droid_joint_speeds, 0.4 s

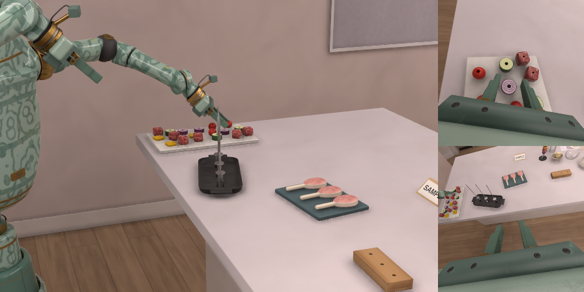R joints 113 46 -72 103 -107 86 -11, 525 -125 391, 48 52 -70, 74 -68 1, 34. L joints 72 89 -88 83 70 -32 -130, 488 678 56, 64 31 -71, 44 -90 0, 43. Torso joints 346. Base. Camera 1447 -1416 734, -40 86 -32, 91 42 -1

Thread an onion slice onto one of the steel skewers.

[0.00, 0.00, 0.00, 0.00, 0.00, 0.00, 0.00, 0.69, -0.04, -0.03, -0.02, -0.03, -0.07, 0.07, 0.05, 0.61, 0.000, 0.000, 0.000, 0.000]
